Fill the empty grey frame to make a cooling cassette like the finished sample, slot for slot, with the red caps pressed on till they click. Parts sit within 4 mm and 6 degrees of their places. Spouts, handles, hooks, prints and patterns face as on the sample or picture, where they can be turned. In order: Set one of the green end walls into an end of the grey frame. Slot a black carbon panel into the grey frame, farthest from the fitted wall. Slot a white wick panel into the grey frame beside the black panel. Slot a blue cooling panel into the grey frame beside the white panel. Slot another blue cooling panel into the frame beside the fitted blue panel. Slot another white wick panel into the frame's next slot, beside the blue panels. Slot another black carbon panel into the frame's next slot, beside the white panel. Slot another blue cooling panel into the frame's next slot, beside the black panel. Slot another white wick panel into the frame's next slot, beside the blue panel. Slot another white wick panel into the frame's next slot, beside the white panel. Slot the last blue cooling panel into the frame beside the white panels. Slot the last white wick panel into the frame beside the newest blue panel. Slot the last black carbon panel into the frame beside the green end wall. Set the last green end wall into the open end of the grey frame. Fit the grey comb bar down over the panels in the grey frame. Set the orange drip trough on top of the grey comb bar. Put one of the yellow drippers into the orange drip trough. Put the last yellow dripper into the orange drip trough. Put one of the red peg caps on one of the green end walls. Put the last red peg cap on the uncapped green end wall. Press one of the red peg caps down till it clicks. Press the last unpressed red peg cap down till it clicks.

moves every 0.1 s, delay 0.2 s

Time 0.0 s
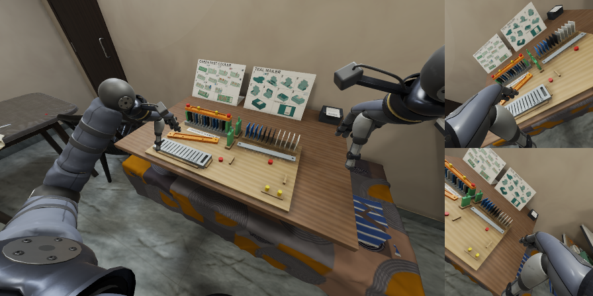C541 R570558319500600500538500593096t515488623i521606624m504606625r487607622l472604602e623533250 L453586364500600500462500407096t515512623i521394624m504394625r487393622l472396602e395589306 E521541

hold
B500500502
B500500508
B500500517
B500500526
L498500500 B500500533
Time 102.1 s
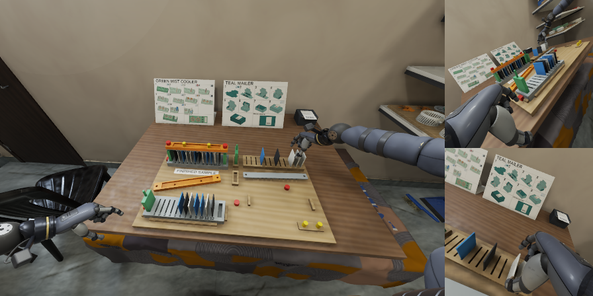C541 R586626390468595503510500600046t516505624i515589625m506543574r490540566l478539559e619553292 L405637311542590509447532422047t515496624i515412626m506457574r490460566l478461559e362572218 E490541

hold
hold
Rt500502500i500498500
Rt500510500i500489500
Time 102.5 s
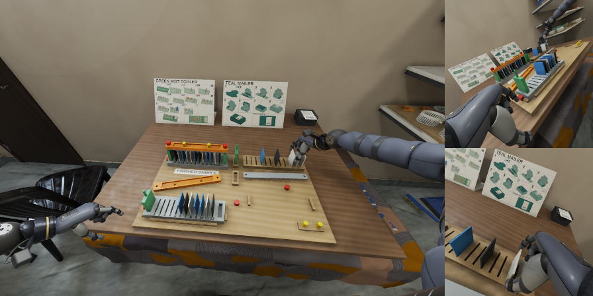C541 R587632391468595503510500600046t516505624i515589625m506543574r490540566l478539559e618556293 L405637311542590509447532422047t515496624i515412626m506457574r490460566l478461559e362572218 E490541

R500499500t500511500i500488500
Rt499500500i500499500
Rt499503500i500497500r500500499l501500499
Rt500508499i501492499m500500497r500500497l501500497
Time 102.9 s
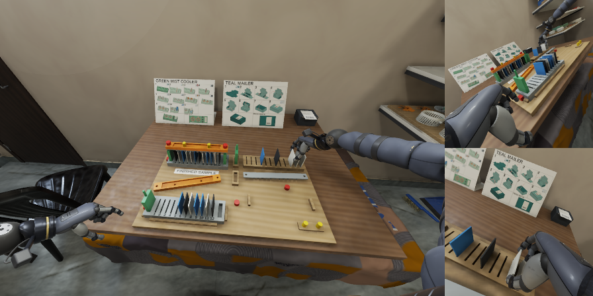C541 R587632391468595503510500600035t516512625i515580626m506543574r490540566l478539559e618555293 L405637311542590509447532422047t515496624i515412626m506457574r490460566l478461559e362572218 E490541

Rt501512499i501488499
Rm500500497r500500497l501500497
Rt501513499i501488499m500500497r500500497l501500498
Rm500500497l500500498
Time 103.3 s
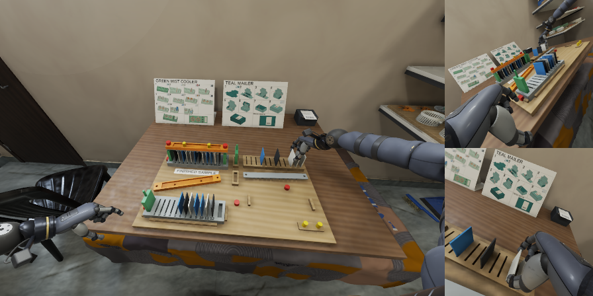C541 R587632391468595503510500600033t515513624i515579625m506543571r490540563l479539557e618555293 L405637311542590509447532422047t515496624i515412626m506457574r490460566l478461559e362572218 E490541

Rm500500497r500500497l500500498
Rm500500497l500500498
Rm500500497r500501497l500501498
R500499500
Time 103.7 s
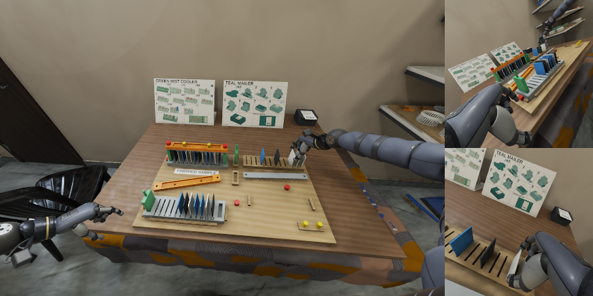C541 R587632391468595503510500600033t515513625i516579626m506543568r490540560l479539555e618555293 L405637311542590509447532422047t515496624i515412626m506457574r490460566l478461559e362572218 E490541

R500493500m500501497l500501498
R500484499r499501498e503491498
R499479491
R496479479
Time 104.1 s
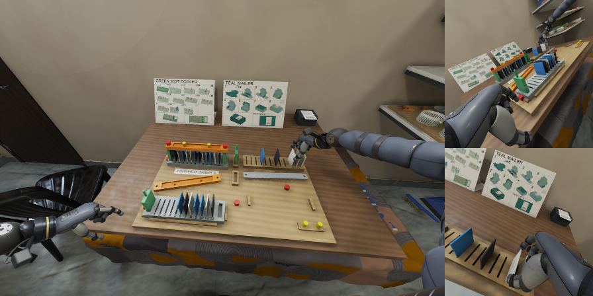C541 R587630391468595503510500600033t515513625i516579626m506544564r490541558l479541552e619555293 L405637311542590509447532422047t515496624i515412626m506457574r490460566l478461559e362572217 E490541

R489482466m500501499r500502499l500501499
R480485458
R469488460
R459489468500500499500
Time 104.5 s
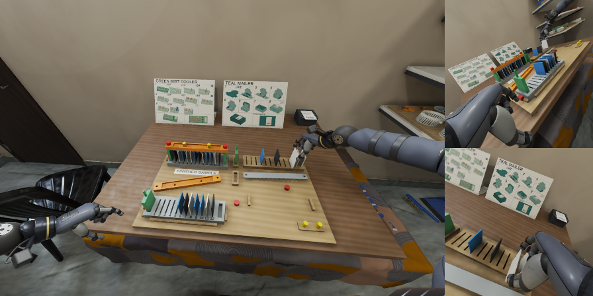C541 R583622380468595504510499600034t515513625i516579626m506545563r490543556l478541551e624551285 L405637311542590509447532422047t515496624i515412626m506457574r490460566l478461559e362572218 E490541

R452489476
R450489481e493494512
R449489483
R449489483
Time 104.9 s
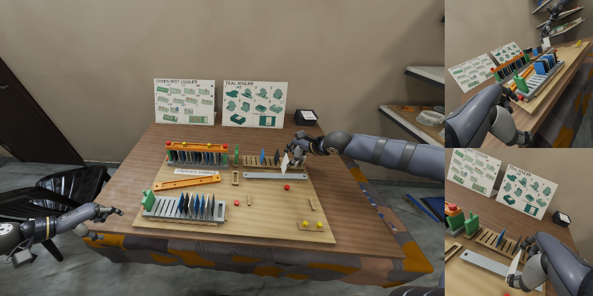C541 R568618369469595504510499600034t515513625i516579626m506545562r490543556l478542550e627550280 L405637311542590509447532422047t515496624i515412626m506457574r490460566l478461559e362572218 E490541

R450490482499500500500
R449489482e480492527
R449489482e478490528
R449489483e474490530
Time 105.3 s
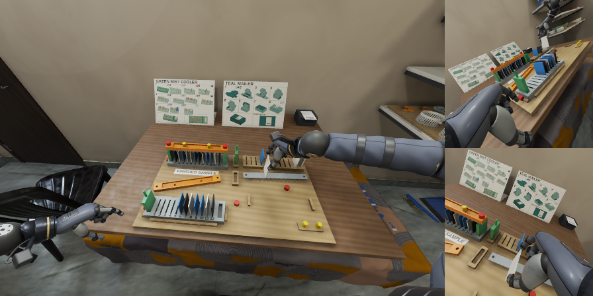C541 R544613361469595504510499599034t515513625i516579626m506545562r490543556l478542550e622548288 L405637311542590509447532422047t515496624i515412626m506457574r490460566l478461559e362572218 E490541

R449489483e470490531
R450490482
R450489482500500499500
R449489482
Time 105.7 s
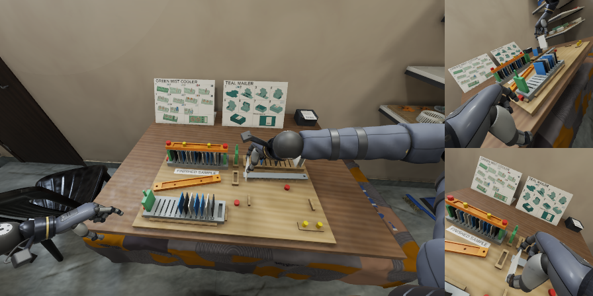C541 R522608353469595504510500600034t515513625i516579626m506545562r490543556l478542550e611543301 L405637311542590509447532422047t515496624i515412626m506457574r490460566l478461559e362572218 E490541

R449489482e454490528
R449489483e452487524
R449489483e449489521
R450490482e448492517
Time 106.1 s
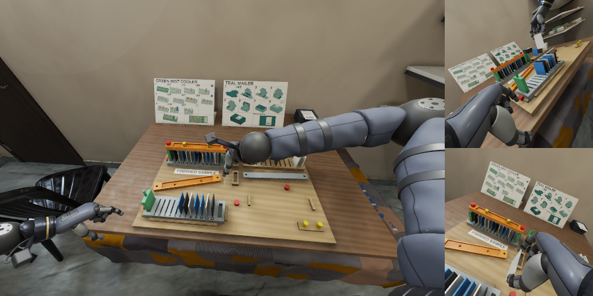C541 R500603346470595504510499599034t515513625i516579626m506545562r490543556l478542550e594540314 L405637311542590509447532422047t515496624i515412626m506457574r490460566l478461559e362572217 E490541

R450488482e447492513
R450489483e446492509
R450494483500500499500
R451502482
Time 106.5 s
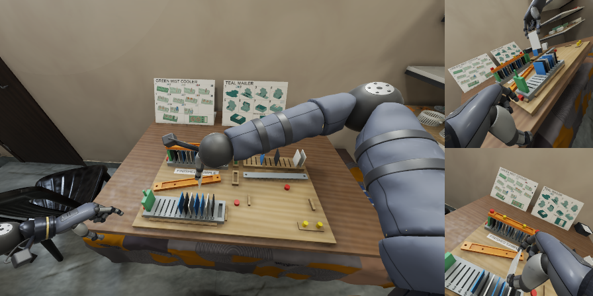C541 R478598339470595503510500599034t515513625i516579626m506545562r490543556l478542550e571536322 L405637311542590509447532422047t515496624i515412626m506457574r490460566l478461559e362572217 E490541

R459518485
R470535490e462520501
R484547495e474526501
R495550498500500500500e487530502
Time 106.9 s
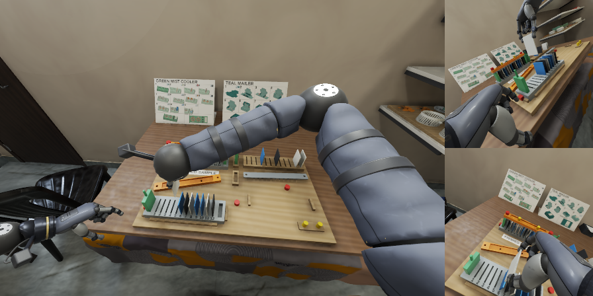C541 R459603333472596503510499599034t515513625i516579626m506545562r490543556l478542550e549537324 L405637311542590509447532422047t515496624i515412626m506457574r490460566l478461559e362572218 E490541

R501542499e493524501
R501530500
R500516500
hold
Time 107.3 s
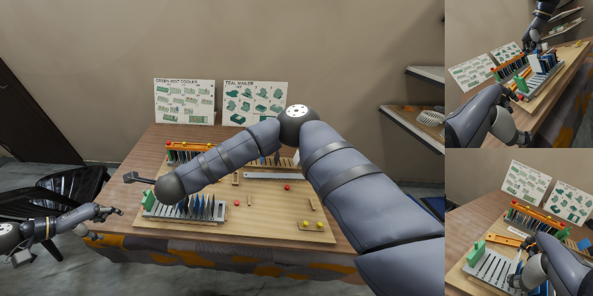C541 R456620331472596503510500599034t515513625i516579626m506545562r490543556l478542550e541548325 L405637311542590509447532422047t515496624i515412626m506457574r490460566l478461559e362572217 E490541

hold
hold
hold
hold
R501501500
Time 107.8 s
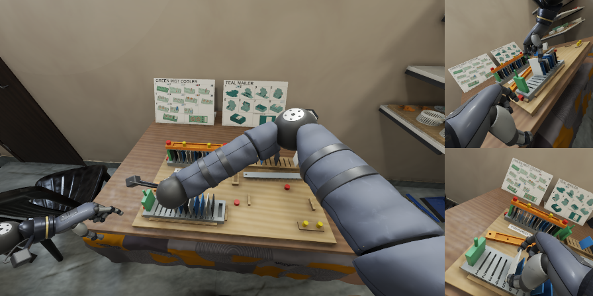C541 R456624332472596503510500599034t515513625i516579626m506545562r490543556l478542550e540550325 L405636311542590509447532422047t515496624i515412626m506457574r490460566l478461559e362572217 E490541

R501503500
R501505500
R500506500
R500506500
R500506500
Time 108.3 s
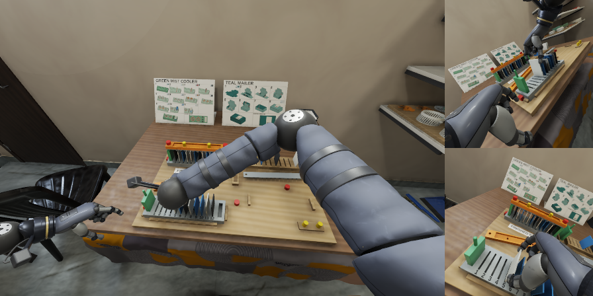C541 R457625332472596503510499599034t515513625i516579626m506545562r490543556l478542550e540551325 L405636311542590509447532422047t515496624i515412626m506457574r490460566l478461559e362572218 E490541

R501506500
R501506499
R500505500
R500505500
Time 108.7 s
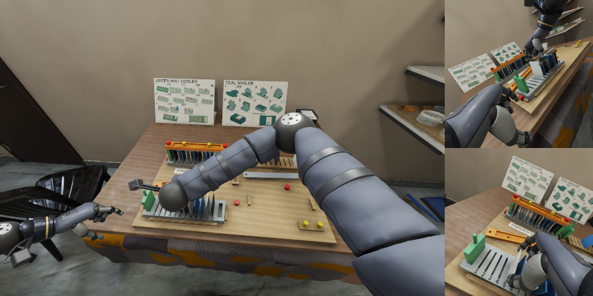C541 R457628332472596503510500599034t515513625i516579626m506545562r490543556l478542550e540553325 L405636311542590509447532422047t515496624i515412626m506457574r490460566l478461559e362572218 E490541

R500505500
R500506500
R500505500
hold
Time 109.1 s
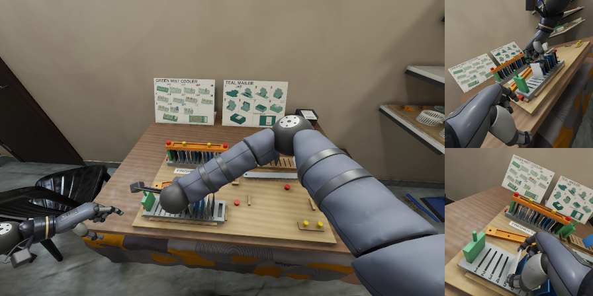C541 R457630332472596503510499599034t515513625i516579626m506545562r490543556l478542550e540555325 L405636311542590509447532422047t515496624i515412626m506457574r490460566l478461559e362572217 E490541

hold
hold
hold
hold
Rt500507499i500493499
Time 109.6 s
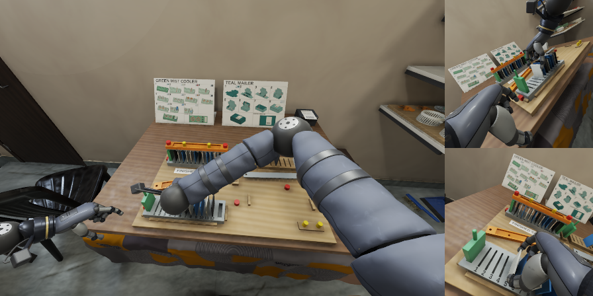C541 R457631332472596503510500599034t515513624i515579626m506545562r490543556l478542550e540556325 L405636311542590509447532422047t515496624i515412626m506457574r490460566l478461559e362572217 E490541

Rt500501500i500499500
R501499500t500499500i500501500
Rt500497500i500503500
Rt500496500i500504500
Rt500493500i500507500m500499502r500499502l500499501
Ri500506500m500499507r500498504l500499503
Rt500497500m500498507r500497505l501498506
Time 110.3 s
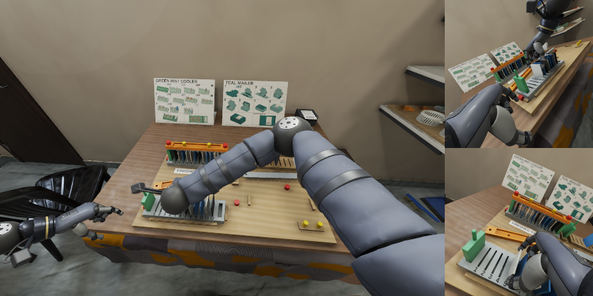C541 R457631332472596503510499599040t515509625i515583626m506545562r490543556l478542550e540555325 L405636311542590509447532422047t515496624i515412626m506457574r490460566l478461559e362572217 E490541

Rm500499507r500499506l500500504
Rm500500505l500500502
R500496500m500500504r500501503l500500502
R500488500r500500502e499489500
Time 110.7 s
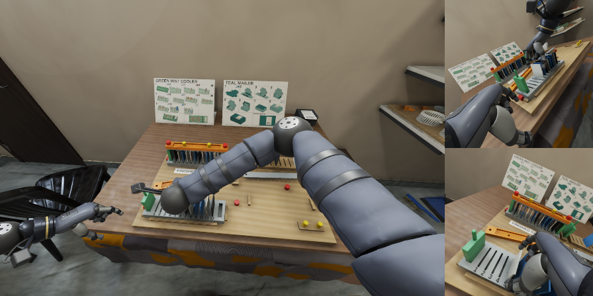C541 R457631332472596503510499599046t515505625i515588626m506543571r490541562l478540556e540555325 L405636311542590509447532422047t515496624i515412626m506457574r490460566l478461559e362572217 E490541

R504479502m500500501r500500502
R513472505l500500502
R525475510r500499501
R538487517r500499501l501500501e541486502
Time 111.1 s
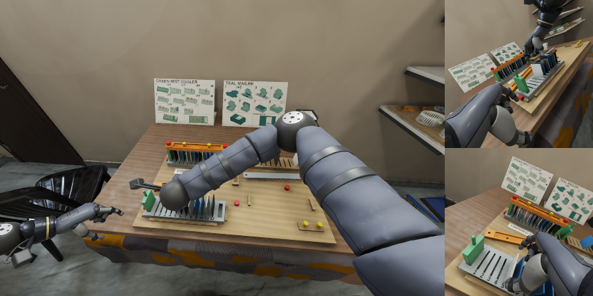C541 R458625332472596504510499599046t515505625i515588626m506543574r490541565l478540557e541552325 L405637311542590509447532422047t515496624i515412626m506457574r490460566l478461559e362572218 E490541

R547498521500500501500e549492500
R550502522l501499501e553495497
R550502522e552496493
R549502522e552497490
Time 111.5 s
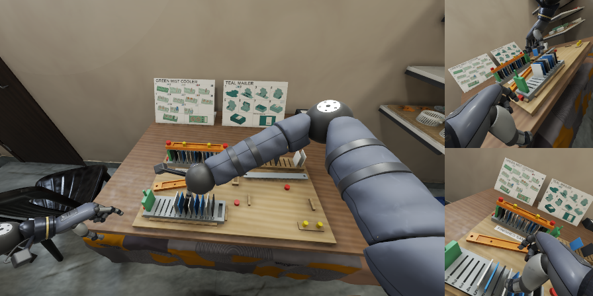C541 R472620338471596504510499599046t515505625i515588626m506543574r490540566l479540559e558546325 L405637311542590509447532422047t515496624i515412626m506457574r490460566l478461559e362572218 E490541

R549501521500499501500e552497486
R549502522e550497483
R549503522e546499481
R549502522e543499479
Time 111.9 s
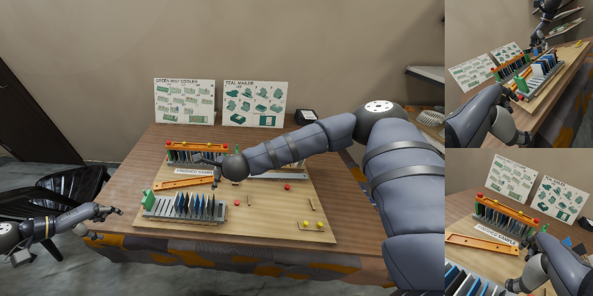C541 R496621348470595503510499600046t515505625i515588626m506543574r490540566l479539560e580544321 L405636311542590509447532422047t515496624i515412626m506457574r490460566l478461559e362572217 E490541

R549502522e541500477
R549502522500501501500e537499476
R549502522
R549501522
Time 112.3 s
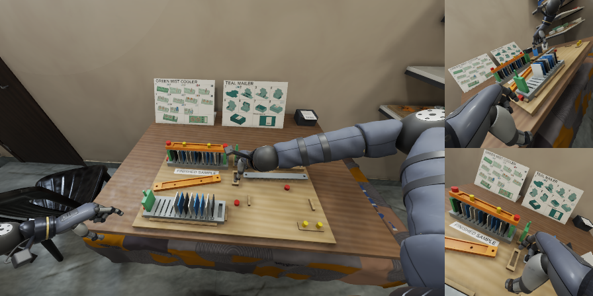C541 R514622356470595503509499600046t515505625i515588626m506543574r490540566l479539560e599545311 L405637311542590509447532422047t515496624i515412626m506457574r490460566l478461559e362572217 E490541

R549502521e528508475
R549501522500500500500
R549502522500500501500
R549501522e518507480
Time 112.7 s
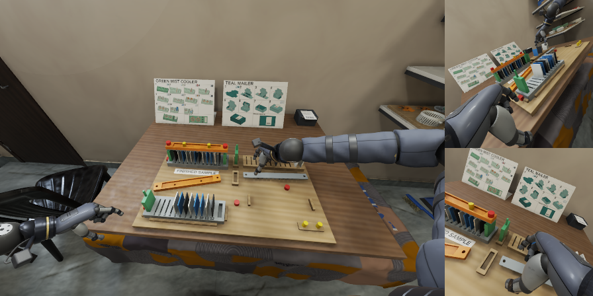C541 R538623367469595503510500599046t515505625i515588626m506543574r490540566l479539560e612545301 L405637311542590509447532422047t515496624i515412626m506457574r490460566l478461559e362572218 E490541

R549502521
R549502522500500500500
R549502522e507505491
R549502522
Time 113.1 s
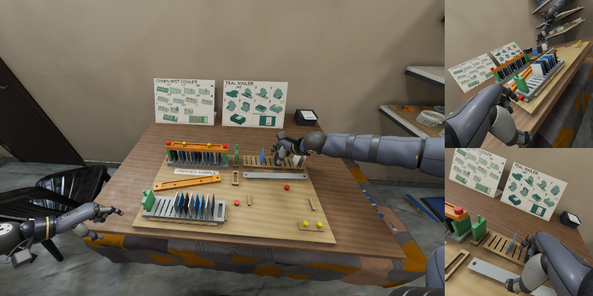C541 R559624376468595503510500599046t515505625i515588626m506543574r490540566l479539560e619548292 L405637311542590509447532422047t515496624i515412626m506457574r490460566l478461559e362572218 E490541

R549502521500500501500
R549501522
R544504519
R533510515
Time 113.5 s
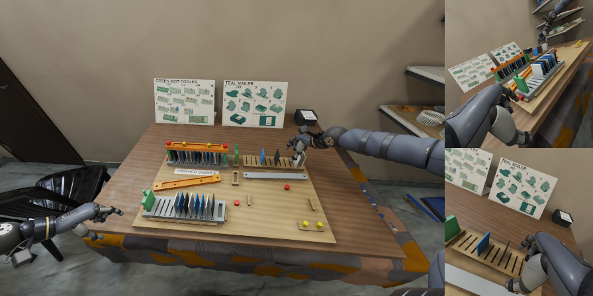C541 R580624385467594503510500599046t515505625i515588626m506543574r490540566l479539560e622550289 L405637311542590509447532422047t515496624i515412626m506457574r490460566l478461559e362572218 E490541

R520515509
R508518504
R502515501
R500508500
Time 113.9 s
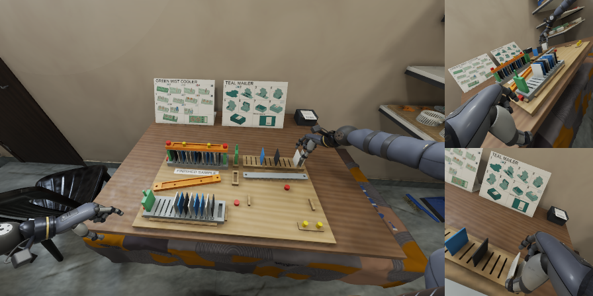C541 R593629390466594503510500599046t515505625i515588626m506543574r490540566l479539560e620554291 L405637311542590509447532422047t515496624i515412626m506457574r490460566l478461559e362572217 E490541

hold
hold
R499499500t500502500i500497500
Rt500511500i500489500
Ri500489500
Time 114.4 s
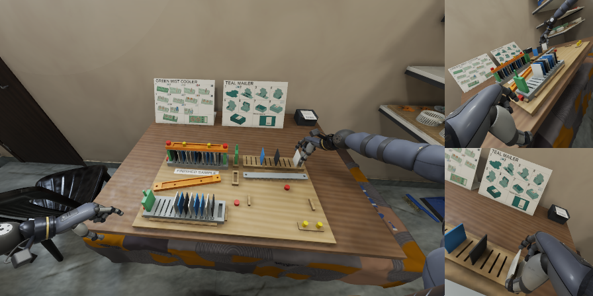C541 R593632390467594503510500599046t515505625i515588626m506543574r490540566l479539560e620556292 L405637311542590509447532422047t515496624i515412626m506457574r490460566l478461559e362572218 E490541

Rt500509500i500496500
Rt500499500i500499500
Rt500503499i500494499m500500499r500500499l500500499
Rt501507499i501489499m500500497r500500497l500500497
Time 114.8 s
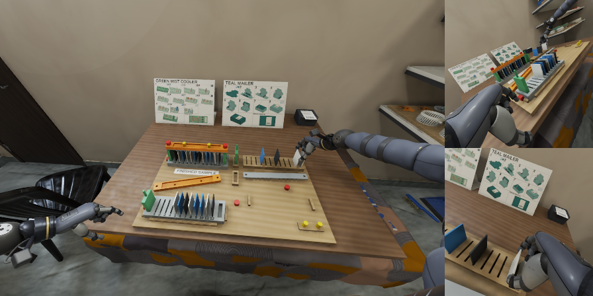C541 R593632390467594503510500599034t515512625i515581626m506543574r490540566l479539560e620556292 L405637311542590509447532422047t515496624i515412626m506457574r490460566l478461559e362572218 E490541

Rt501510499i501489499l501500497
R500498499t501513499i501488499m500500497r500500497
R500491499m500500497r500500497l501501497
R500483498m500500497
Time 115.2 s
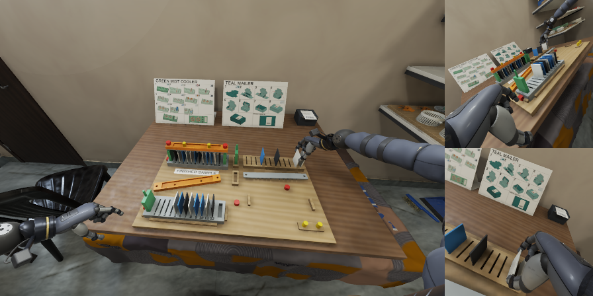C541 R593632390467594503510500599034t515512624i515578625m506543571r490540564l479539557e620556292 L405637311542590509447532422047t515496624i515412626m506457574r490460566l478461559e362572217 E490541

R498479489i501488498m500500497r500500497l500500498e510488488
R495480477m500500497r500500497l500500498e514487478
R488483464e518490470 Le500500499
R480487457m500500497r500501498l500501498
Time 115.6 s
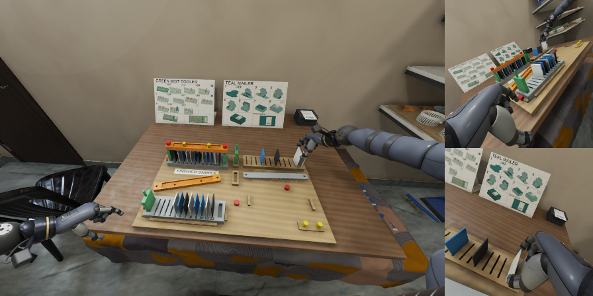C541 R593627389467594503510500599033t515512624i515579625m506543568r490540561l479540555e622553289 L405637311542590509447532422047t515496624i515412626m506457574r490460566l478461559e362572217 E490541

R468489462
R458489471
R451489479m500501499r499501499l500501499
R449490483
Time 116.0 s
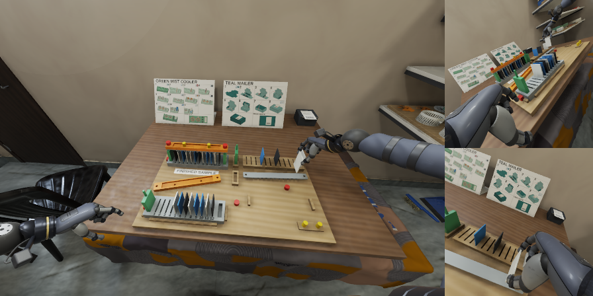C541 R584620373467594504510500599034t515512624i515578625m506543564r491540558l479540552e628551277 L405637311542590509447532422047t515496624i515412626m506457574r490460566l478461559e362572218 E490541

R448490484
R449490485500500499500t500513499m500501499r500501499e489492520
R449490485e485490525
R449489485
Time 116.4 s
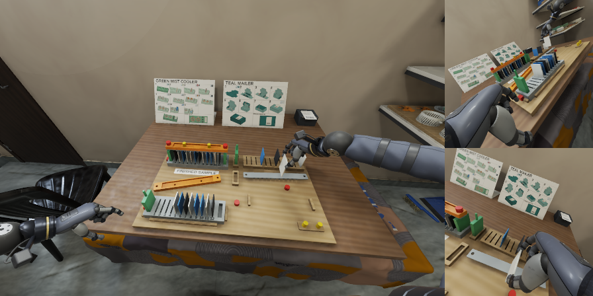C541 R563616365467594504510500599034t515512624i515578625m506544563r490541557l478541551e627550279 L405637311542590509447532422047t515496624i515412626m506457574r490460566l478461559e362572217 E490541

R449490484
R449491484r500502499
R449490484499499500500
R449489484e470489532
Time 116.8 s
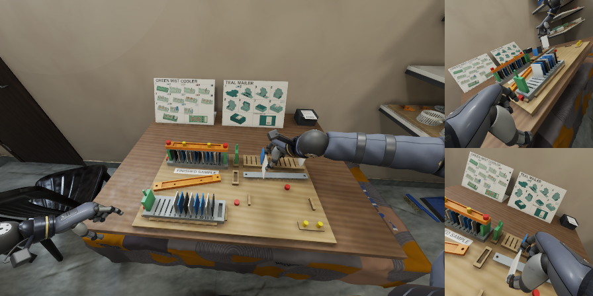C541 R541611359468595504510499599034t515512624i515578625m506545563r490542556l478541551e621546290 L405636311542590509447532422047t515496624i515412626m506457574r490460566l478461559e362572217 E490541

R449490484e463488533
R449490484e459489532
R449490484500500500500
R449490484
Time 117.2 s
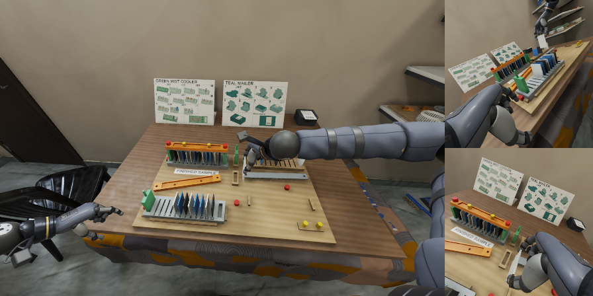C541 R519607352468595503510500600034t515512624i515578625m506545563r490543556l478541551e608543304 L405637311542590509447532422047t515496624i515412626m506457574r490460566l478461559e362572217 E490541

R449490484e450492525
R450490484e448490521
R450489485500500499500e446490517
R449490484e446493514
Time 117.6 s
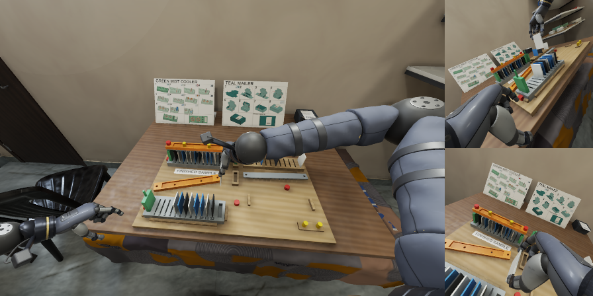C541 R497603346469595503510500600034t515512624i515578625m506545563r490543556l478541551e589539316 L405637311542590509447532422047t515496624i515412626m506457574r490460566l478461559e362572217 E490541

R449490484e446494510
R450491484e447496506
R450497484e447500503
R452506485e447504500
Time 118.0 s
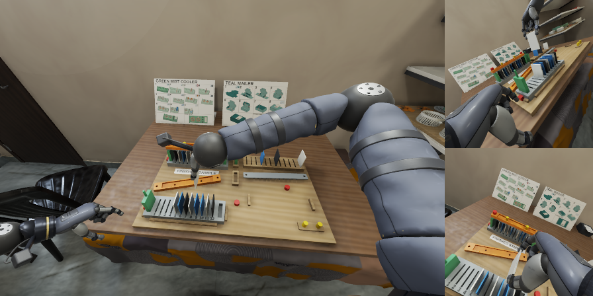C541 R478599340470595503510500600034t515512624i515578625m506545563r490543556l478541551e566536323 L405637311542590509447532422047t515496624i515412626m506457574r490460566l478461559e362572217 E490541

R462522488500500500500
R474538492
R487548496e477530500
R497549499500501500500e486527500
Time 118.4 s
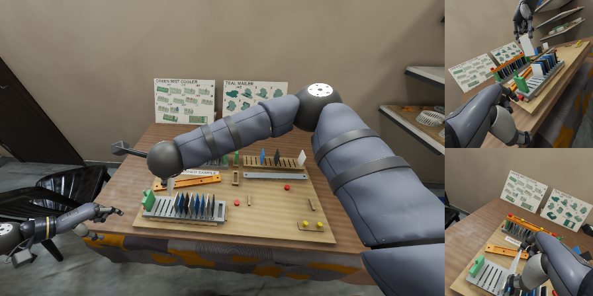C541 R455602333470595503510500600034t515512624i515578625m506545563r490543556l478541551e544538324 L405637311542590509447532422047t515496624i515412626m506457574r490460566l478461559e362572218 E490541

R501540500
R501527500
R500513499
hold
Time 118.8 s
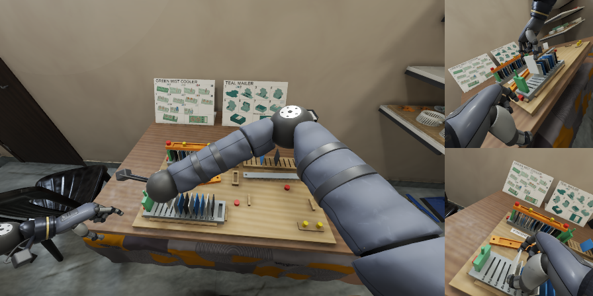C541 R451621332471596503511500599034t515512624i515578625m506545563r490543556l478541551e537549324 L405637311542590509447532422047t515496624i515412626m506457574r490460566l478461559e362572217 E490541

R501500500
hold
hold
hold
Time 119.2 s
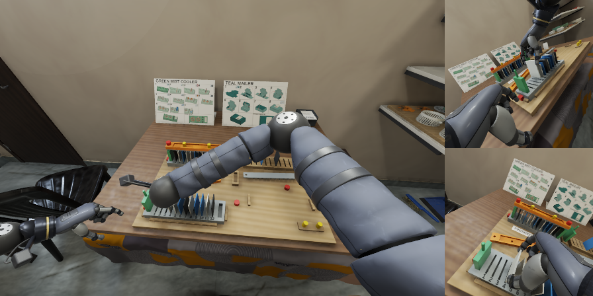C541 R451624332470595503511500599034t515512624i515578625m506545563r490543556l478541551e537552324 L405637311542590509447532422047t515496624i515412626m506457574r490460566l478461559e362572217 E490541

R500501500
R500502500500499500500
R500504500
R501505500
R501506500
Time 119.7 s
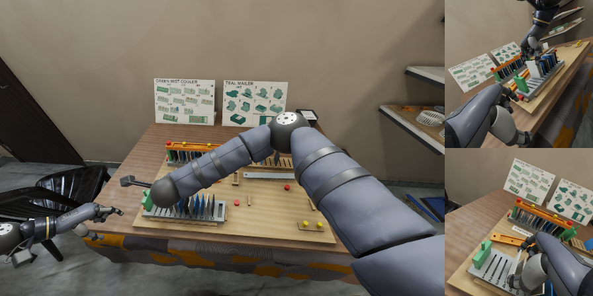C541 R452625332470595503510500600034t515512624i515578625m506545563r490543556l478541551e537552324 L405637311542590509447532422047t515496624i515412626m506457574r490460566l478461559e362572218 E490541

R500506500
R500505500
R500505499
R500506500
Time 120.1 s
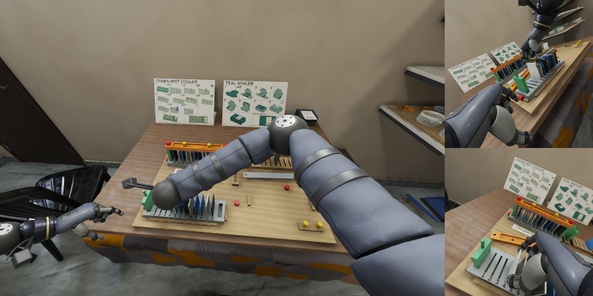C541 R452628332470595503510500600034t515512624i515578625m506545563r490543556l478541551e537554324 L405637311542590509447532422047t515496624i515412626m506457574r490460566l478461559e362572217 E490541

R500506500
R500506500e499500500
R500505500
R500504500
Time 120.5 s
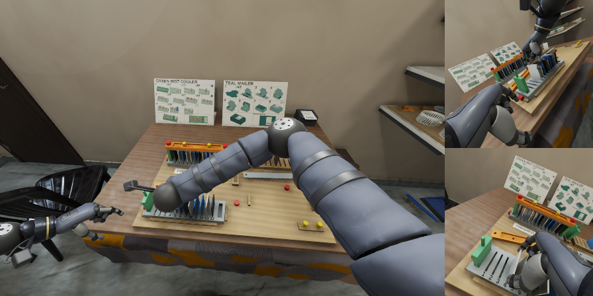C541 R452630332470595503510500600034t515512624i515578625m506545563r490543556l478541551e537556324 L405637311542590509447532422047t515496624i515412626m506457574r490460566l478461559e362572217 E490541

R501502500
hold
hold
R500500500
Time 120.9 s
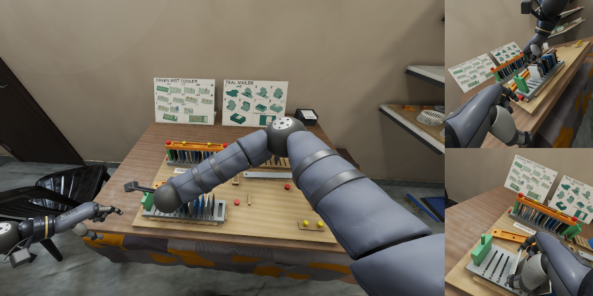C541 R452631332470595503510500600034t515512624i515578625m506545563r490543556l478541551e536555324 L405636311542590509447532422047t515496624i515412626m506457574r490460566l478461559e362571217 E490541

Rt501509499i501492499
Rt500503500i500498500
Rt500499500i500501500
Rt500498500i500502500
Rt500496500i500503500
Rt500496500i500505500m500500501
Rt500494500i500507500m500499505r500499502l501498503
Rt500496500i500506500m500499506r500498506l500498505
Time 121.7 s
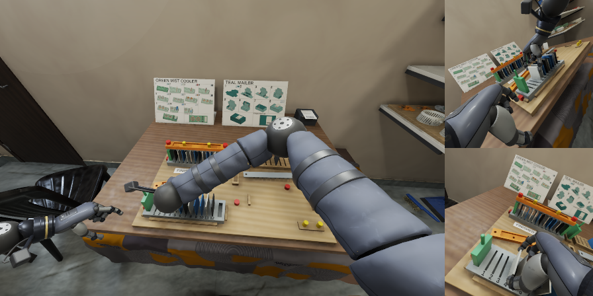C541 R452631332470595503510500600038t515510624i515581625m506545563r490543556l478541551e536555324 L405636311542590509447532422047t515496624i515412626m506457574r490460566l478461559e362571217 E490541

Rm500500506r500498504l500499504
Rm500500506r500498506l500500502
R500497500m500499505r500499505l500500502
R500489500m500499504
